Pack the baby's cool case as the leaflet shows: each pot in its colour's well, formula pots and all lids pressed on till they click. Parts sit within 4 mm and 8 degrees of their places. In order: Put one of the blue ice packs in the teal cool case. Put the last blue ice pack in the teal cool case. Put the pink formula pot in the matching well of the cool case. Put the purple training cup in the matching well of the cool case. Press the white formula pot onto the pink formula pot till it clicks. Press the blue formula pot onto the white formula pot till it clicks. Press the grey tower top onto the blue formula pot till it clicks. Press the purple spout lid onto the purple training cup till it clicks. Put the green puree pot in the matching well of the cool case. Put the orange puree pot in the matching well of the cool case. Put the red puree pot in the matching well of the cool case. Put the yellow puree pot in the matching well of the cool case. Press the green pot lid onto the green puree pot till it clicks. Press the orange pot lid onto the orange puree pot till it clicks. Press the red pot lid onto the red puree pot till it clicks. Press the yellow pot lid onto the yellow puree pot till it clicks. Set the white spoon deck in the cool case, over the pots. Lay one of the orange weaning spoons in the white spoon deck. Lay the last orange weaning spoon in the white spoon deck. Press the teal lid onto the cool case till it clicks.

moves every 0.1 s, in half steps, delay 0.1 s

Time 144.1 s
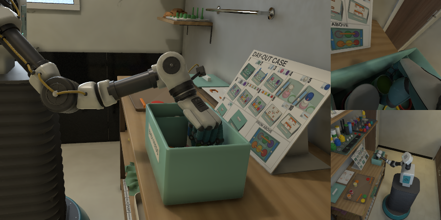C520 R534584416505600507572501431033t515513625i514577625m506545562r490543556l478541551e436559439

Rt500498500i501505500m500498507l500499503
Ri501502500m500499508r500498507l501498505
Rm500500506r500500504l500500503
Rt500501500m500500505r500500504l500500503
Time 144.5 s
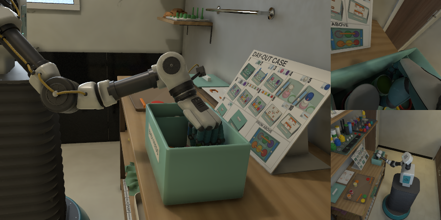C520 R534584416505600507572501431038t515510625i515583626m506543570r490541562l478540555e436559439

Rl500500502
Rr500500502
Rr500500502l501500501
R498490501l501500501
R498462501r500499501
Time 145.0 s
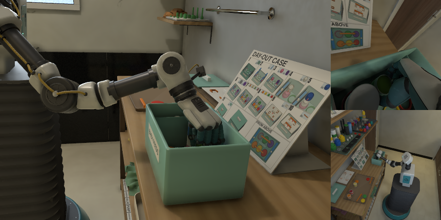C520 R534584416505600507572501431038t515510625i515583626m506543574r490541565l479540558e436559439

R499430502l500499501
R497400503
R498392507500498500500
R501400525502494499500
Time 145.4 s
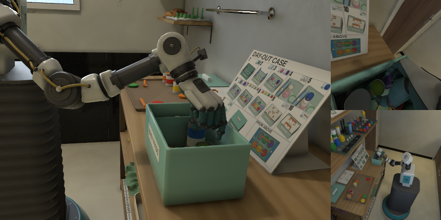C520 R534569416506600507572501431038t515510625i515583626m506543574r490540566l479539559e439556438

R503422547502488499500
R506460575506478498500
R509490593508470498500t500499500i501501500
R510508605510464499500
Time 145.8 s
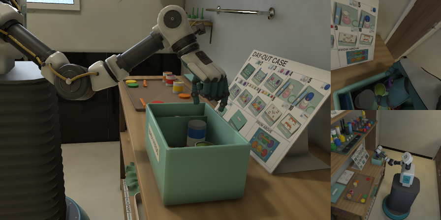C520 R535557427505599510580502440038t515510625i515583626m506543574r490540566l478539559e445551443

R511510609510464497500i500501500
R512510613510464497500
R512510613510466497500t500499500i500501500
R512510613510466497500i500501500
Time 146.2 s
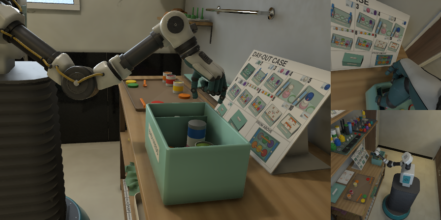C520 R538559447503599517591504460039t515510625i515584626m506543574r490540566l478539559e446553453

R512512611512466497500t500499500
R512512611512464497500
R511512609509466495500t500499500i500501500
R512510611509466495500
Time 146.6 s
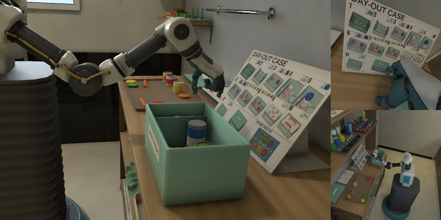C520 R541563473499597525599504487040t515509625i515585626m506543574r490540566l478539559e447553464

R512510613510466497500t500499500i500501500
R512510611510466497500
R510510605509468495500
R507508587507472496500
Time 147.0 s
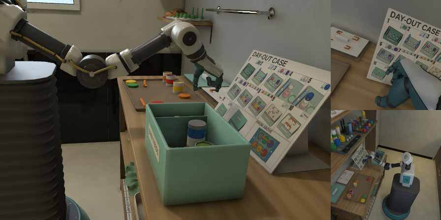C520 R544566497494595530599502512041t515508625i515586626m506543574r490540566l478539559e449550475

R505506565506480498500
R503500534504490499500
hold
hold
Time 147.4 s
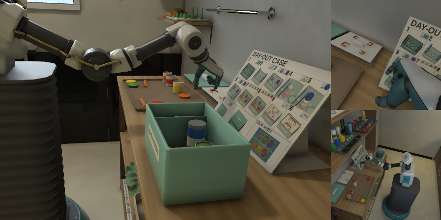C520 R546567508491594533597500524041t515508625i515586626m506543574r490540566l478539559e450545480

hold
hold
hold
B501502503
B502507513
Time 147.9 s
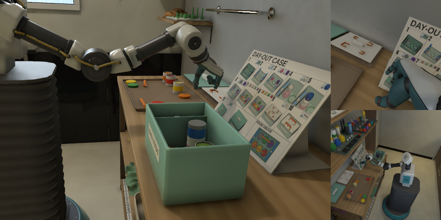C520 R546567508492594533597500524041t515508625i515586626m506543574r490540566l478539559e450545480

B504514528
B506522543
B508528556
B509533565
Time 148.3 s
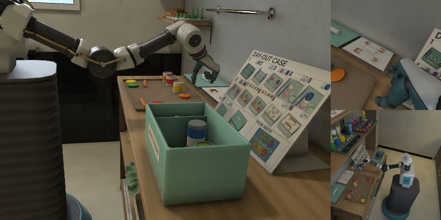C520 R545567532489594532594500533041t515508625i515586626m506543574r490540566l478539559e452545493

R496496501 B510537572
B510538574
B510537574
B510536570
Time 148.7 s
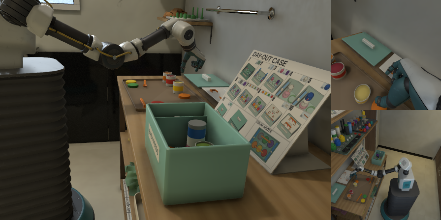C520 R535567587482594529585500552041t515508625i515586626m506543574r490540566l478539559e452545527

B509532563
B507527554
B506520541
B504514527
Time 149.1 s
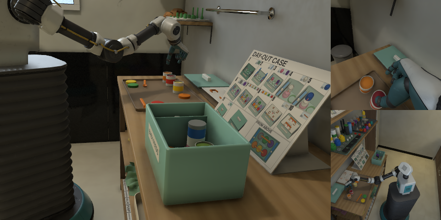C520 R518567630477594525575500566041t515508625i515586626m506543574r490540566l478539559e447545558

B502506511
hold
hold
hold
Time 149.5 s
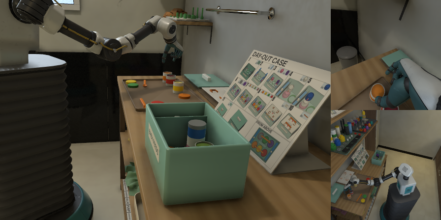C520 R514567637477594525573500569041t515508625i515586626m506543574r490540566l478539559e444545566

hold
hold
hold
hold
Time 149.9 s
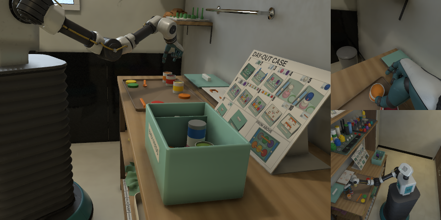C520 R514567637477594525573500569041t515508625i515586626m506543574r490540566l478539559e445545566

hold
R492526502
R489556505500498500500
R491572505
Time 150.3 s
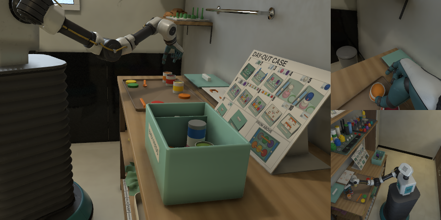C520 R514571637476594525573500569041t515508625i515586626m506543574r490540566l478539559e444546565

R496564501
R496550499
R496536499
R498516499
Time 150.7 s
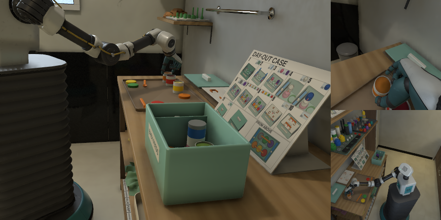C520 R513584637476594524572501569041t515508625i515586626m506543574r490540566l478539559e442550564

hold
hold
Rt500505500i500495500
Rt500511500i500489500
Ri500489500
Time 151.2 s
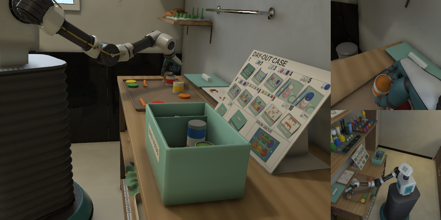C520 R513586637476594524572500569040t515509625i515585626m506543574r490540566l478539559e442550564

Rt500510500i500489500
Rt500500499i500497499
R496496501t500507498i501491498m500500498r500501498l500501499
Rt501514498i502485497m500500497r500500497l501500497
Rt501517497i502484497m500500497r500500497l501501497
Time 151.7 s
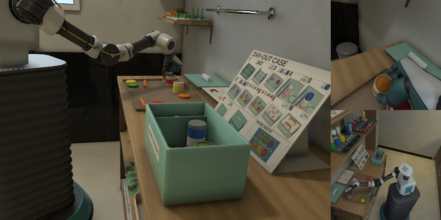C520 R513586637476594524572500569029t515515624i515576625m506543574r490540566l478539559e442550564

Rt502518497i502483497m500500497r500500497
Rt501518497i501482497m500500497r500500497l501501498
Rm500500497r500500497l500500498
Ri502482496m500500497r500500497l500500498
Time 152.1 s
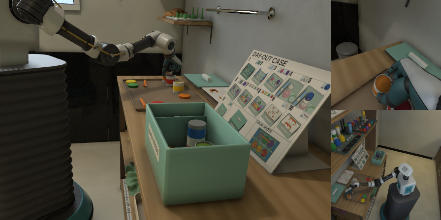C520 R513586637476594524572500569028t515516624i515575625m506544569r490540562l479540556e442550564

hold
R498492499m500500497r500501497l500501498
R498480499
R498462499
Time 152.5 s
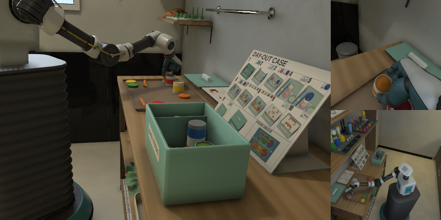C520 R513585637476594524572500569028t515516624i515575625m506544566r490540559l479540553e442550564

R498434499m500501498r499501499l500501498
R498412494
R501406475500494500500
R505416449500488500500t502518497m500501499r500501499
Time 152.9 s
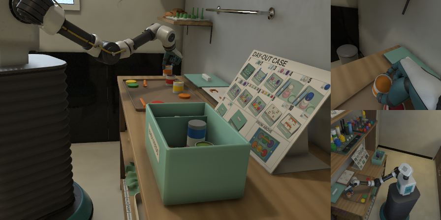C520 R513574637476594525572500569028t515516624i515575625m506544563r490542557l478542551e443548565

R509434421500482500500
R512456399500476500500
R513468389500472500500
R513470389501472502500
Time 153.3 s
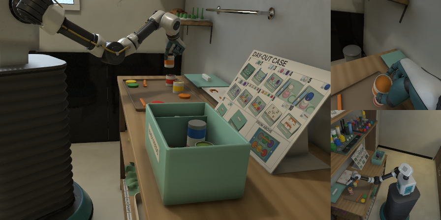C520 R515561622474594522564500577029t515516624i515575625m506545562r490542556l478542551e450548556

R513470389501472502500
R513470389501472502500
R512472387498472501500
R512472387498472501500
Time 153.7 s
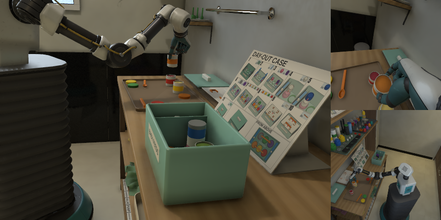C520 R518555599470594517547499588029t515516624i515575625m506545562r490542556l478542551e459547538

R513472389501472502500
R512472395501474502500
R509476412500480500500
R505480436500486500500
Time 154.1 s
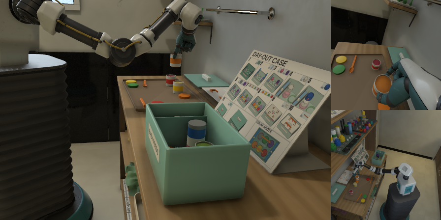C520 R521550576467594510529500596029t515516624i515575625m506545562r490542556l478542551e465541521

R501486465500492500500
R499492488
hold
hold
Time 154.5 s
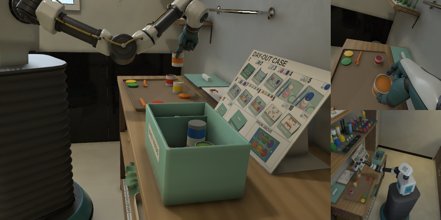C520 R522548567467594508523500597029t515516624i515575625m506545562r490542556l478542551e467537515

hold
hold
B499498498
B496494490
B492488479
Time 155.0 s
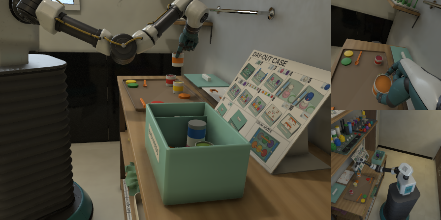C520 R522548566467594508523500597029t515516624i515575625m506545562r490542556l478542551e467537515

B488481468
B484475458
B481470450
B478467443
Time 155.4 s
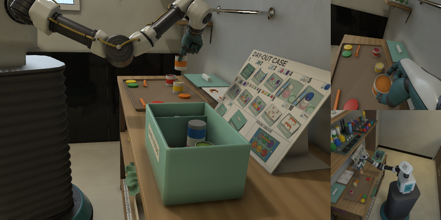C520 R525548543468594510531500595029t515516624i515575625m506545562r490542556l478542551e466537496

B476464438
B474462435
B475462436
B475463437
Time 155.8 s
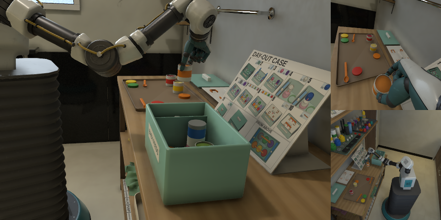C520 R525548495470594516547500588029t515516624i515575625m506545562r490542556l478542551e458537460

B477466441
B479470447
B482474454
B487479465
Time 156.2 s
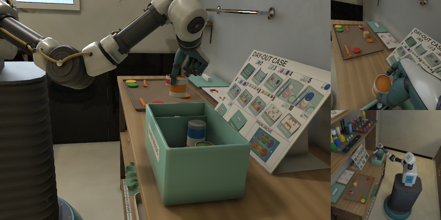C520 R516548449473594521562500578029t515516624i515575625m506545562r490542556l478542551e444537426

B491485475
B495492486
hold
hold
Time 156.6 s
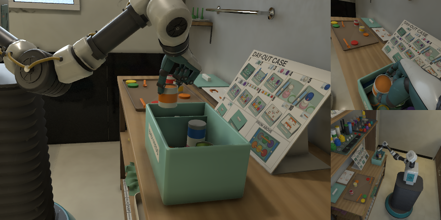C520 R509548428475594523568500573029t515516624i515575625m506545562r490542556l478542551e436537412

hold
hold
hold
hold
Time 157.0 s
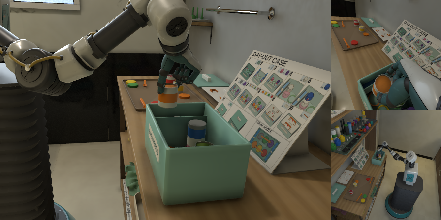C520 R509548429475594523568500573029t515516624i515575625m506545562r490542556l478542551e436537412

hold
hold
R501524504
R504556505500498500500
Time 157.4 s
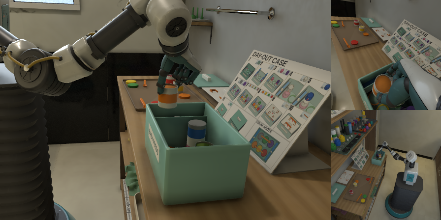C520 R509548428475594523568500573029t515516624i515575625m506545562r490542556l478542551e436537411

R502584506501498502500
R499592504
R496594501
R496586501
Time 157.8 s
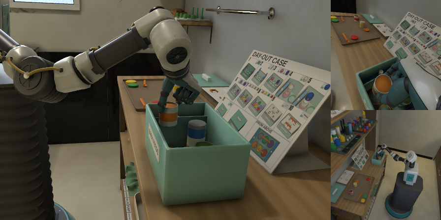C520 R510564429474594523567500574029t515516624i515575625m506545562r490542556l478542551e434543413

R496570501
R499552502
R498536501
R496526501
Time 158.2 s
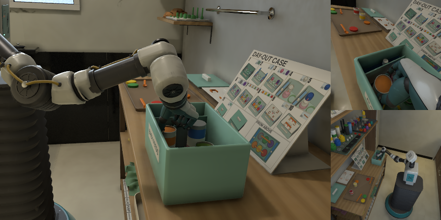C520 R510580429474594523567500574029t515516624i515575625m506545562r490542556l478542551e431548414

R496512501
hold
hold
Rt501513498i501487497
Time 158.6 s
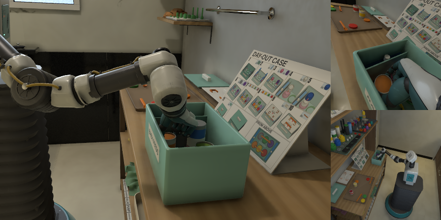C520 R510584429474594523567500574029t515516624i515575625m506545562r490542556l478542551e431549415

Rt500504500i500496500
Rt500499500i500501500
Rt500497500i500503500
Rt500495500i500505500
Rt500495500i500507500m500499505r500500503l500498504
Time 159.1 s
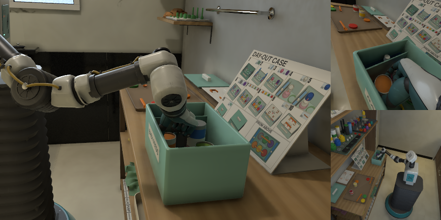C520 R510584429474594523567500574033t515513624i515577625m506545562r490542556l478542551e431549415

Rt500498500i500505500m500498507r500499504l500499503
Ri500502500m500498507r500498507l501498505
Rt500501500m500500506r500499504
Rm500500505r500500503l500500502
